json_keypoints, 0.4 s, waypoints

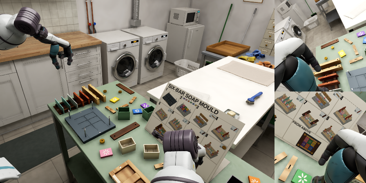R 610 -578 119, 0 -1 -100, 95 -32 0, 17, tips 21 32 153, 23 84 154, 9 54 93. L 644 155 346, 0 0 -100, -100 0 0, 27, tips 21 -25 153, 22 -91 155, 9 -54 93. Base. Camera 116 -646 728, 72 46 -52, 56 -83 4
{"right": {"points": [610.3, -576.4, 239.3, 592.7, -571.8, 119.3, 627.7, -583.5, 119.4], "thumb": [21.1, 31.9, 153.1], "index": [22.7, 84.1, 154.3], "middle": [8.9, 54.4, 92.7]}, "left": {"points": [644.4, 155.4, 465.8, 620.8, 155.3, 345.8, 667.9, 155.3, 345.7], "thumb": [21.2, -25.2, 153.3], "index": [22.2, -91.1, 154.5], "middle": [8.6, -54.2, 92.9]}, "base": [0.0, 0.0, 0.000]}

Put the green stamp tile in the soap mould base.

{"right": {"points": [615.4, -561.9, 157.1, 598.7, -556.6, 36.9, 633.5, -568.3, 37.2], "thumb": [21.0, 33.0, 153.1], "index": [22.1, 84.2, 154.3], "middle": [8.9, 54.3, 92.7]}, "left": {"points": [644.6, 155.4, 465.9, 621.0, 155.4, 346.0, 667.9, 155.3, 345.9], "thumb": [21.2, -25.0, 153.3], "index": [22.1, -91.4, 154.6], "middle": [8.5, -54.4, 93.3]}}
